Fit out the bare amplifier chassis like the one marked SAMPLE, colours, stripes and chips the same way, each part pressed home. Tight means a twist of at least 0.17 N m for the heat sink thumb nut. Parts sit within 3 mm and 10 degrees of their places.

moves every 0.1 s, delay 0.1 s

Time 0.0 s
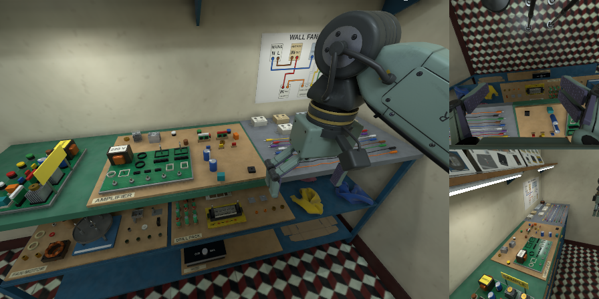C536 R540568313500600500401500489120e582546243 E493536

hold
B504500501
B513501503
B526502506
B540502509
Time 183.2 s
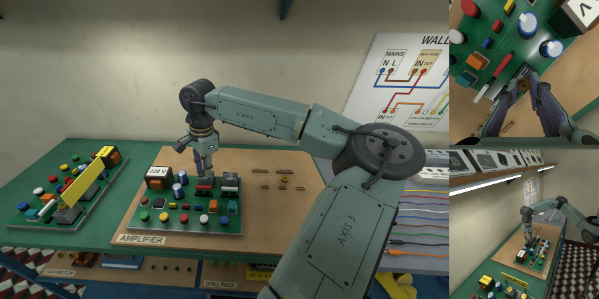C538 R486603355500600500451500587022e561549306 E504538

R499500500500557500500
R499500500500556501500e501502500
R499500500500557501500e501503501
R499500500500557500500e501505502
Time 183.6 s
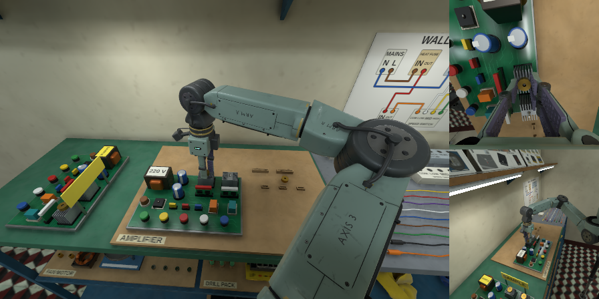C538 R486603356500600500530500595022e561548306 E504538

R499500500500557500500
R499500500500556500500e501502500
R499500500500555500500e501503501
R499500500500556500500e501500500
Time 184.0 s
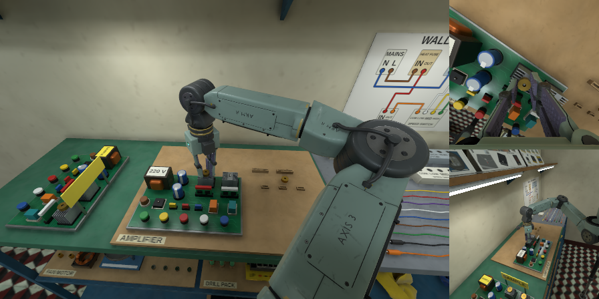C538 R485603356500600500591500541022e561548306 E504538

R499500500500556501500e500500500
R499500500500557500500e501502500
R499500500500556500500e501504501
R499500500500555500500
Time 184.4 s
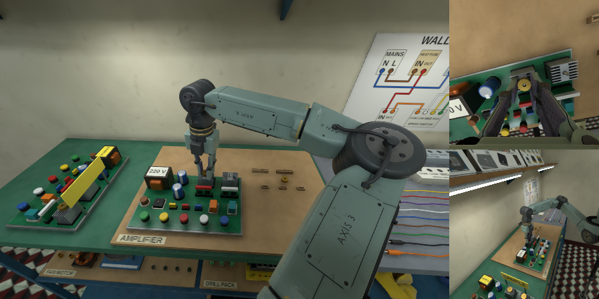C538 R485603356500600500591500459022e561549306 E504538

R499500500500557500500e501501500
R499500500501554500500
R499500500500547500500e499493497
R499500500500534501500
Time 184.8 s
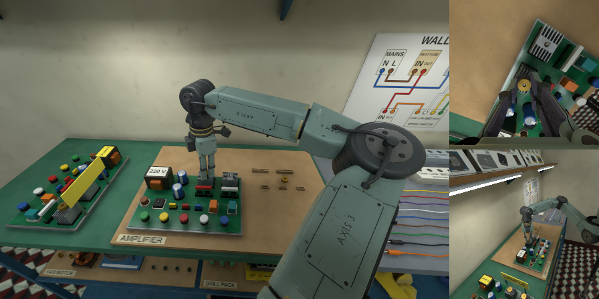C538 R486603356501600500533500406023e561548306 E504538

R499500500500517501500
hold
hold
R498500500500501500510
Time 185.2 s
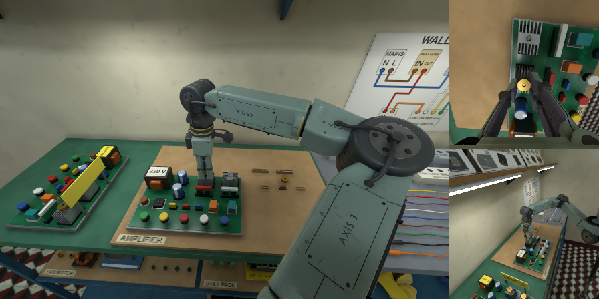C538 R486603356500600500503500400023e560546305 E504538

R498500500500501500509
hold
hold
R501499500
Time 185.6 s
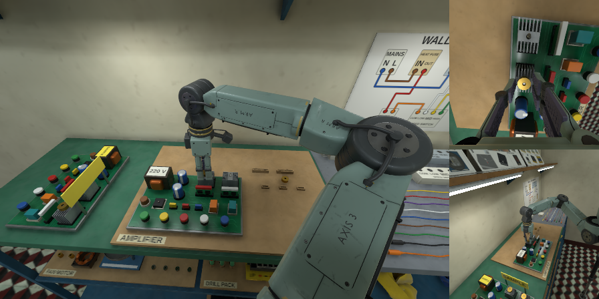C538 R485603355500600500502500400032e560545305 E504538

R501493500
R501486500500499500507
R503484501500498500500
R507486501500496500500
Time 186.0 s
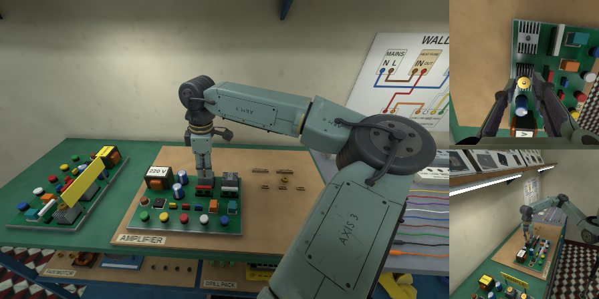C538 R485600355500600500503500400033e560544305 E504538

R519492502500489500500
R532497503500480500500
R546500504500471500500
R555500505500466500500
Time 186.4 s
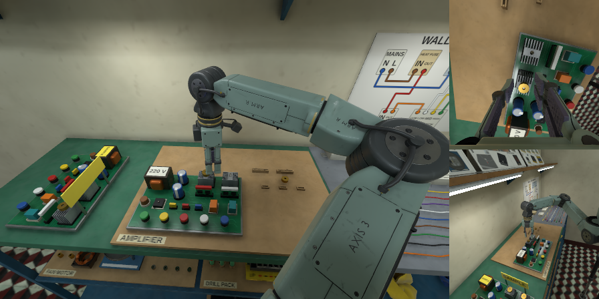C538 R494596356500600500520500402039e564545301 E504538

R561500505500463500500
R560501505500462499500
R561502505500462499500e519509474
R561504505500462499500e516506475
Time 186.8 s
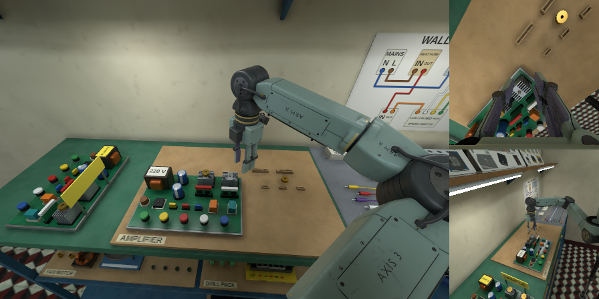C538 R518596358499600500567501426039e576554291 E504538

R560512505500462499500e514504475
R556523505500465500500e513509478
R546530504500472499500
R534534503501479499500
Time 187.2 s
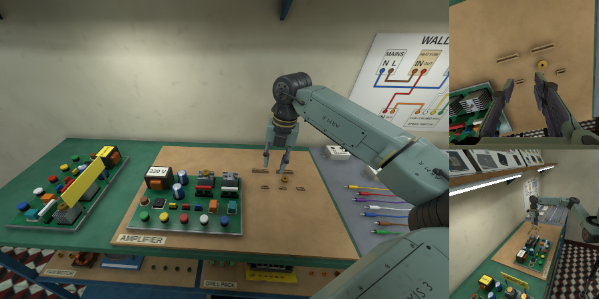C538 R544602360499600500596501472039e582558280 E504538

R519528502501487499500
R507518501500494500500
R501507501
hold
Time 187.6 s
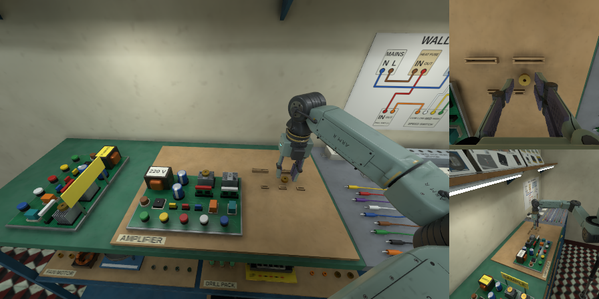C538 R554613361499600500600501493039e585565277 E504538

hold
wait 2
R500503500
R500506500
R500509500
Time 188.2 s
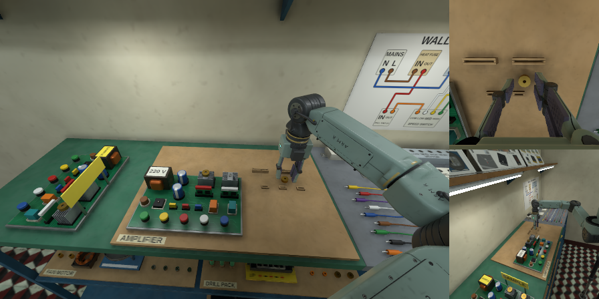C538 R554614361499600500600501493039e585565277 E504538

R500508500500500500473
R500505500
R500503500
hold
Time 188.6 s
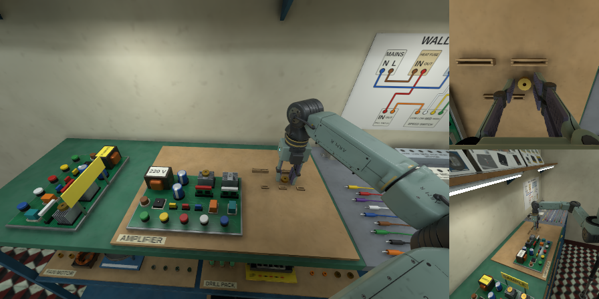C538 R554617361499600500600501493032e585567277 E504538

hold
hold
R501493500
R500483500500499500500
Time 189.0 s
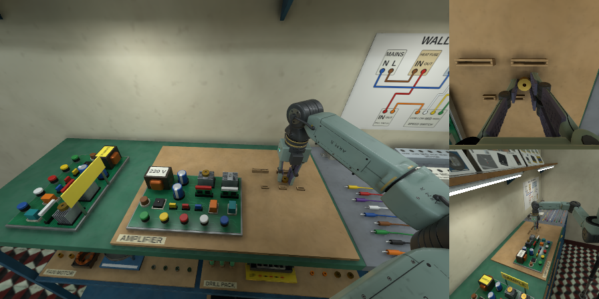C538 R554617361499600500600501493023e585567277 E504538

R495470499500494499500
R487461498500487499500
R474460496500473500500e491472505
R462467494500459500500e490475507
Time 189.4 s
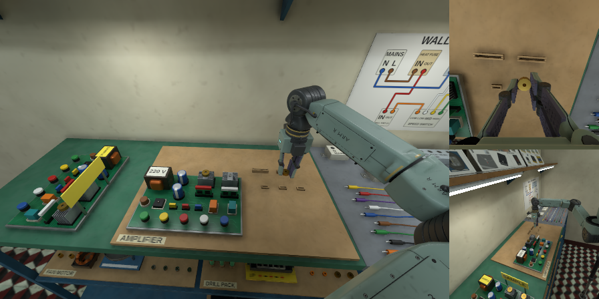C538 R552606361500600500600500503022e584561278 E504538

R456481493500452500500
R453492493499449500500
R452498493499449500500e491498518
R452500493500448501500e489493517
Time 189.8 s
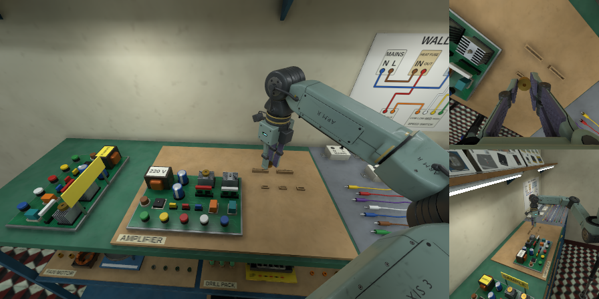C538 R534596358501600500576499565022e580555283 E504538

R454500493500449501500
R455501493499450500500
R462502494500459500500
R472504496500470500500
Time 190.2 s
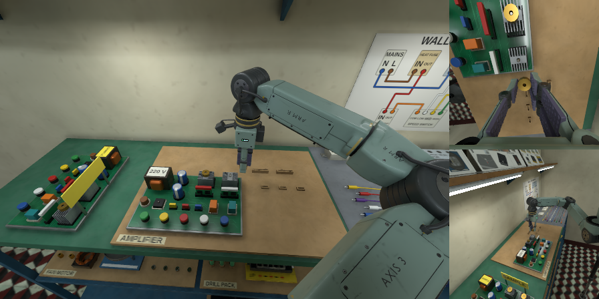C538 R513596355500600500509500600022e575555292 E504538

R485508498500484501500
R495510499
R500507500500499500500
hold
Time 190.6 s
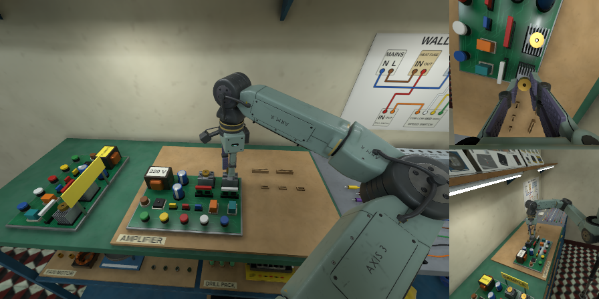C538 R505599354500600500481500598022e573558297 E504538

R500500500
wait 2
R500500501
R500501501
R500503501
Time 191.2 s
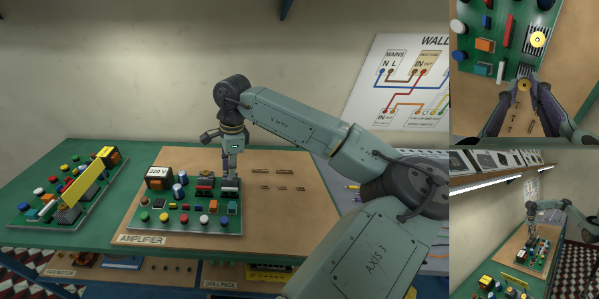C538 R506600354500600500480500598022e573558297 E504538

R500504500
R500504500
R500504500
R500504500
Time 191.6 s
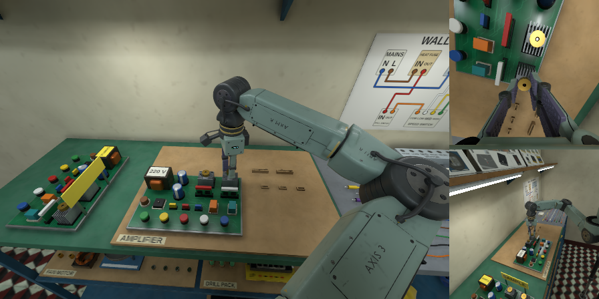C538 R506602354500600500480500598022e573559297 E504538

R500504500
hold
R500502501500503500500
R500502501500517501500
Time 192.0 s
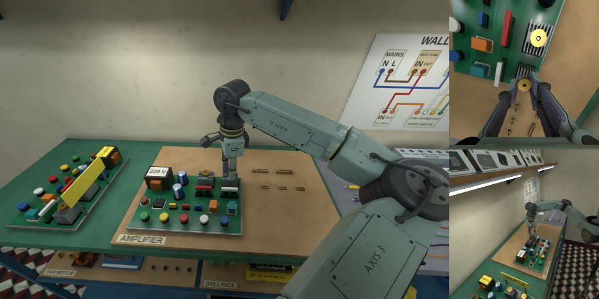C538 R506603354500600500480500598022e573559297 E504538

R500502501500533501500
R499502501500546500500
R499502501500552500500
R499502501500554500500
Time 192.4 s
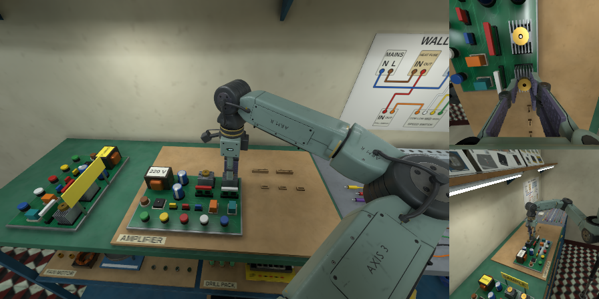C538 R506603354500600500524500597022e573556296 E504538

R500501501500555500500
R500501501500556500500e497485494
R499501501500556500500e499496498
R499501501500554500500e500500500
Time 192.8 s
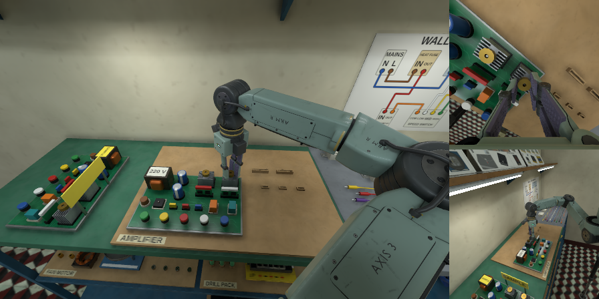C538 R506603354500600500587500549022e572548293 E504538

R499501501500555500500e501503502
R500501501500555500500
R500501501500555500500e501502500
R500501501500554500500e500501500
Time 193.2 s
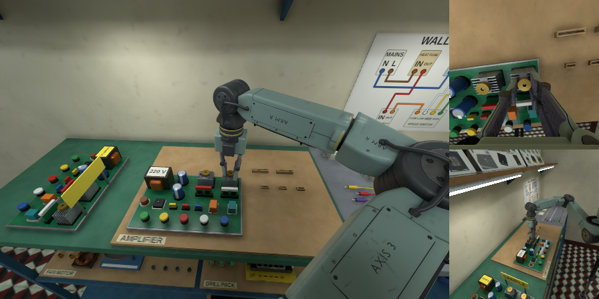C538 R505603354500600500596500470022e571548293 E504538

R500501501500554500500e500501500
R500501501500555500500e500500500
R500501501500554500500e501503501
R500501501500549500500e501503501
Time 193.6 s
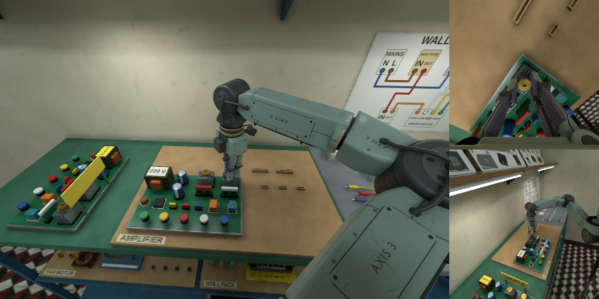C538 R505603354500600500544500410022e572548293 E504538

R500501501500541500500
R500501501500525500500
hold
hold
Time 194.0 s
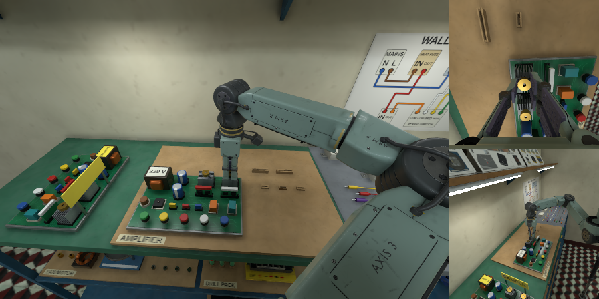C538 R505603355500600500487500401022e571547293 E504538

hold
R500501501500500500511
hold
hold
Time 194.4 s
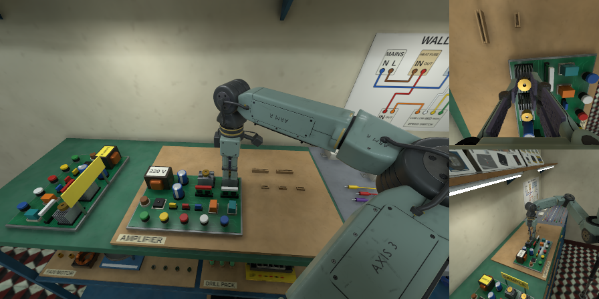C538 R506603355500600500486500401024e571547293 E504538

hold
R500499499500490500500
R500499499500473500500e503512504
R500499500500458500500
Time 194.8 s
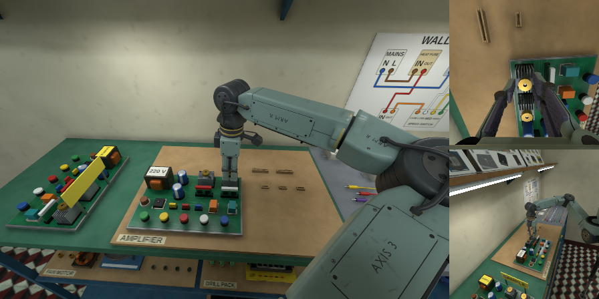C538 R505603355500600500491500400034e571547293 E504538

R500500501501449500500
R500500500501445500500
R500500499500444500500
R499501500500444499500e500510505
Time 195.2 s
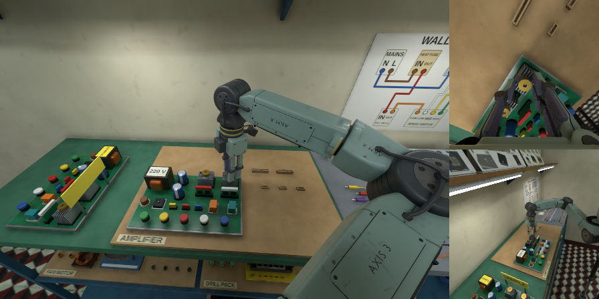C538 R506603355500600501559501419033e573555295 E504538

R499501500500443499500e500504502
R500500500500444500500
R500499500500444500500e500498499
R500500500500443500500
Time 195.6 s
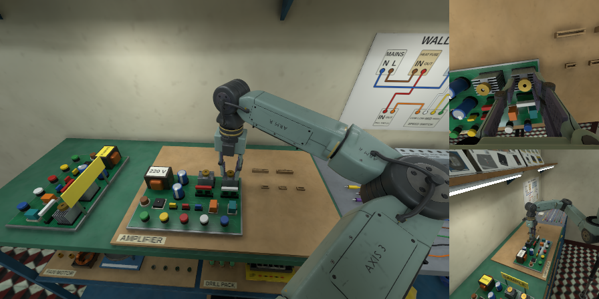C538 R505603355500600500600500490033e573559297 E504538

R500500499500443500500e500500500
R500501500500444500500e500496498
R500500500500444499500
R500499499500442500500e500500500
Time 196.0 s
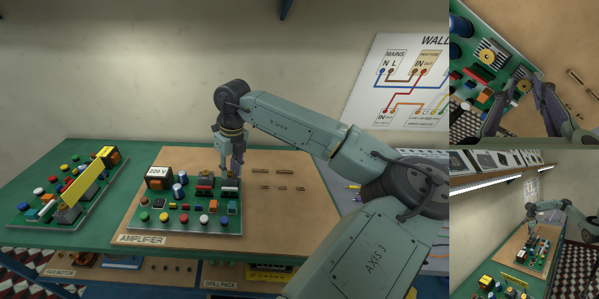C538 R505603354500600500574500568033e573558296 E504538

R500500500500443500500e501499499
R501500500500444500500e501498498
R500500500500444500500e500498499
R500500500500446500500
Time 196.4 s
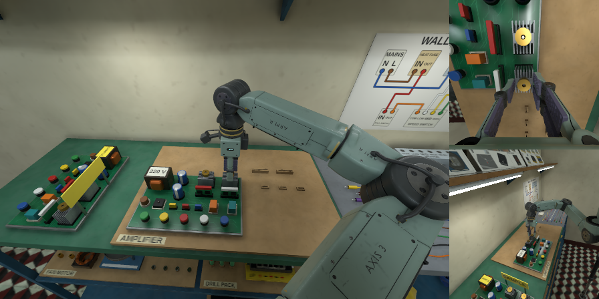C538 R505603354500600500498500600033e573558296 E504538

R500500500500452500500e500500500
R500501500500465500478e499491497
R501500500500484500500
hold
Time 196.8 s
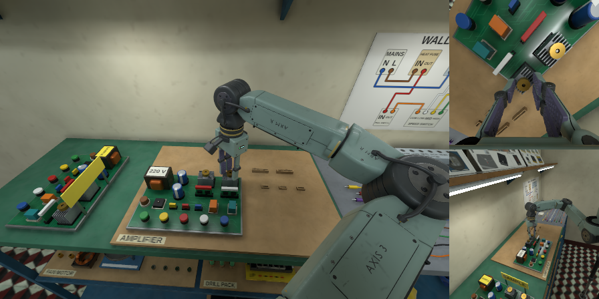C538 R505603354500600500435500576032e573557296 E504538

R500500500500500500500
hold
hold
hold
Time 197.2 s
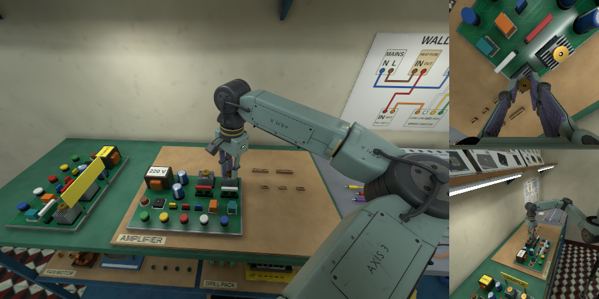C538 R506603354500600500432500573023e573556296 E504538

hold
R499500501501510500500
R499500501501527500500
R499500501500542500500
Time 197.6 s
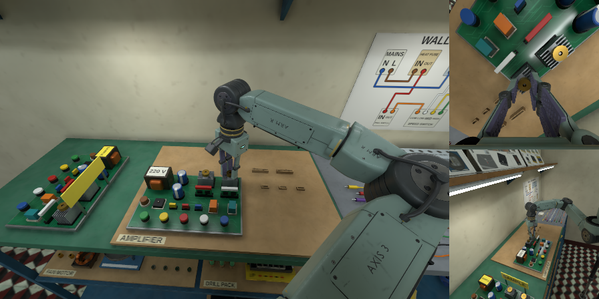C538 R506603354500600500436500577022e573556296 E504538

R499500501500551500500
R499500501501556500500
R499500501500557500500e499494498
R499500501500558500500
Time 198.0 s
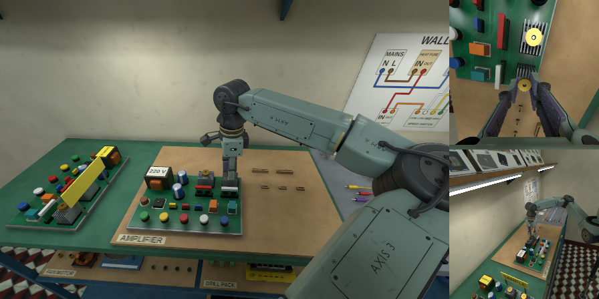C538 R505603354500600500500500600022e572549293 E504538

R499500501501557500500e500499499
R500500501501558500500e500501500
R500500501500558500500e501504501
R500500501500556500500e500499500
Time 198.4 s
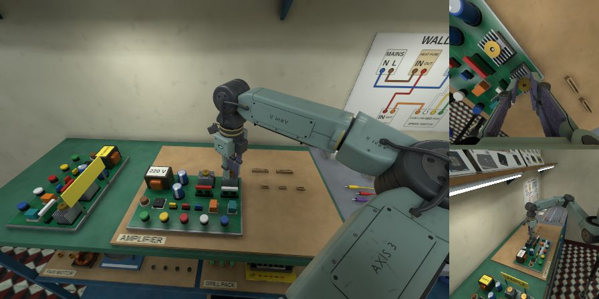C538 R505603354500600500576500565022e572548293 E504538

R500500501501556500500e501503501
R500500501501556500500e501501500
R500500501500557500500e499497499
R500500501500556500500e500499499
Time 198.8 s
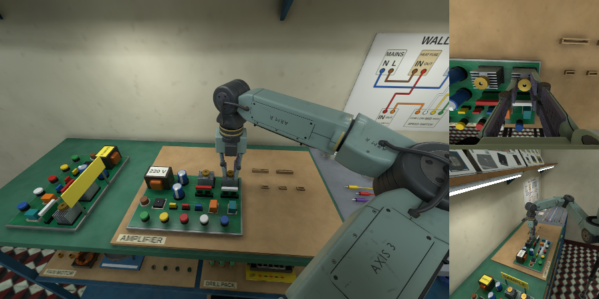C538 R505603354500600500599500485022e572549293 E504538

R500500501500556500500e500500500
R500500500500557500500e501501500
R500500500500557500500e500496498
R500500500500554500500e501502500
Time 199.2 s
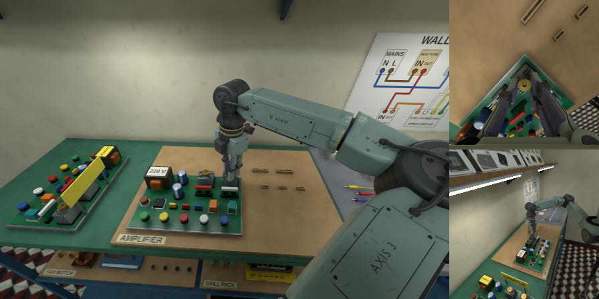C538 R505603354500600500555500417022e572549293 E504538

R500500500500547500500
R500500500500535500500e499495498
R499500500500516500500
hold
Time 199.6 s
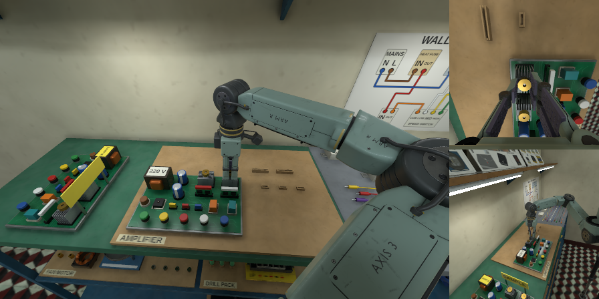C538 R506603355500600500490500401022e571547293 E504538

hold
R499500500500499500511
hold
hold
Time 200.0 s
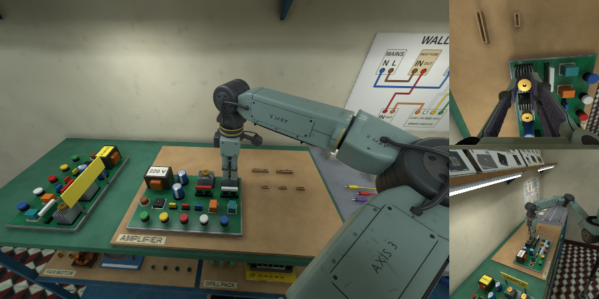C538 R505603354500600500486500401024e571547293 E504538

hold
R501500500500497500500
R500500500500483500500
R500500500500466500500
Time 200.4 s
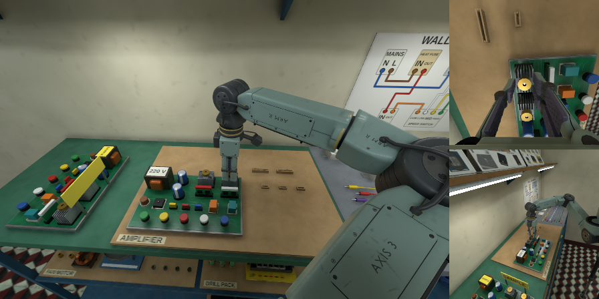C538 R505603354500600500488500401033e571547293 E504538

R500500500500453500500
R500500500500446500500
R500500500500444500500e503521507
R500500500500444500500
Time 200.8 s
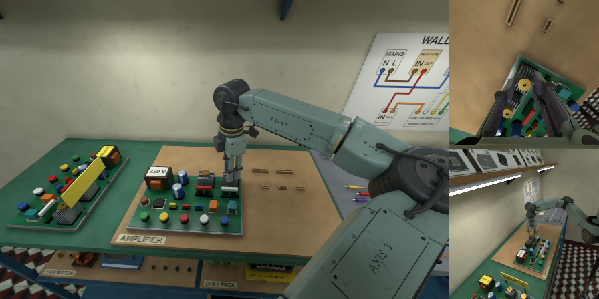C538 R505603354500600500550500413033e572553295 E504538

R500501500500444500500e501506502
R499500500500443500500e500499500
R499500499500443500500
R500500500500445500500e500498499
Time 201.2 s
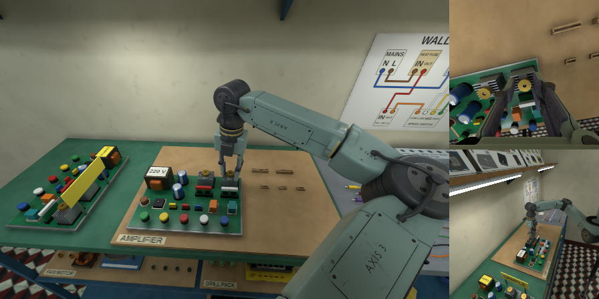C538 R505603355500600500598500481033e573558297 E504538

R500500500500444500500
R500499499501444500500e500499499
R500500500500442500500e500500500
R501501500500443500500e500500500
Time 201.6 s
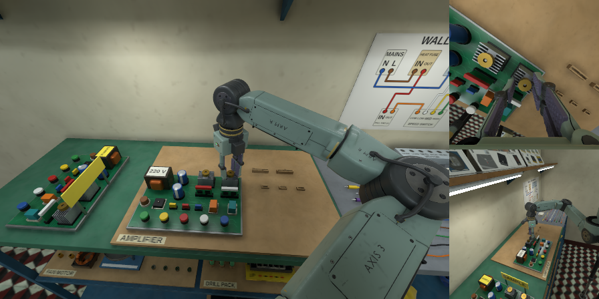C538 R505603354500600500580500560033e573558297 E504538

R500500500500443500500e500497499
R500500500500443500500
R500500500500443500500e500498499
R500501500500445500500e500496498
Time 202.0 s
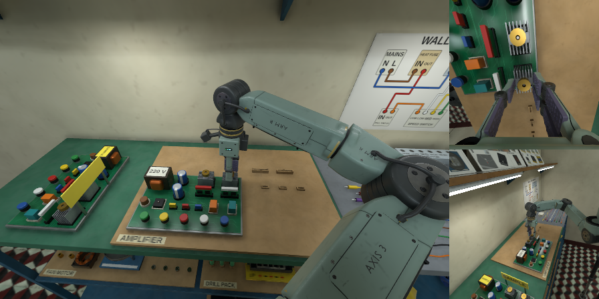C538 R505603354500600500507500600033e573559297 E504538

R501500500501450500500
R500499500501456500478e501505501
R500500500500474499500
hold
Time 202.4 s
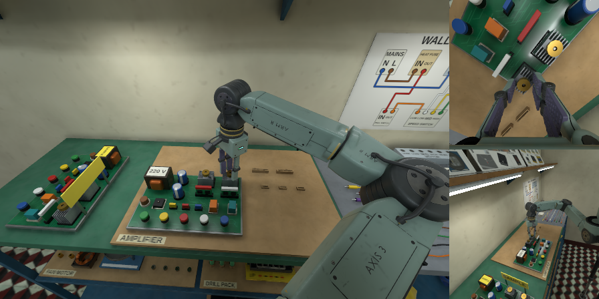C538 R505603354499600501438499579033e573559296 E504538

hold
hold
hold
R500500501500503501500
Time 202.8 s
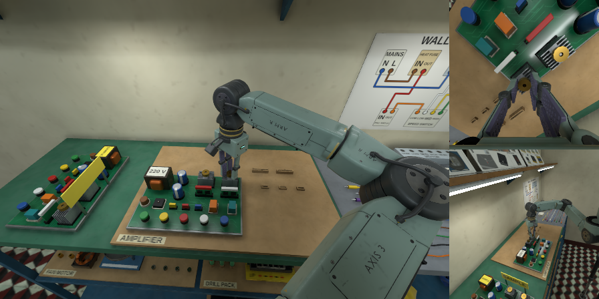C538 R505603354500600500432500573023e573559297 E504538

R499500501500518501500
R499500501500535500500
R499500501501547500500
R499500501501554500500e498479492
